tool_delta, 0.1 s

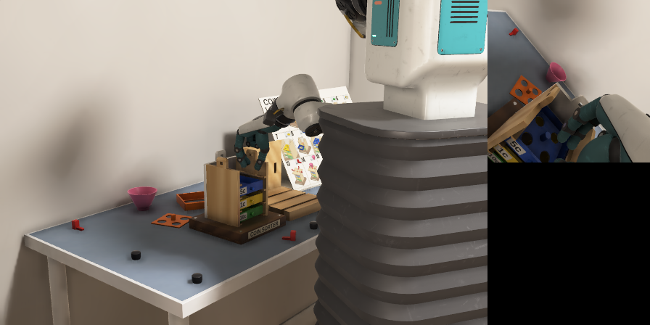R 17 348 1383, -5 97 24, -85 -17 50, 17, tips 15 30 125, 24 63 126, 6 62 126, -10 40 66, -21 39 59. Base. Camera 516, 0 24 97, 100 1 0

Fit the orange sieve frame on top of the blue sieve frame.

R504520484490494494499t500500500i500500500m500500500r500500500l500500500 B500500500
